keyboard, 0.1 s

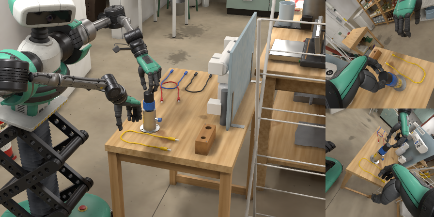R -150 842 1504, 0 100 -1, 44 1 90, 59, tips 15 10 124, 21 84 125, 4 84 125, -12 85 122, -27 84 111. L -73 813 1731, 0 100 -1, -65 0 76, 25, tips 15 -26 124, 24 -66 125, 6 -66 125, -10 -40 66, -21 -39 60. Base. Camera 1760, -1 46 89, 100 2 0

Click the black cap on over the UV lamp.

R> x1 L> x6 index 0 2 0
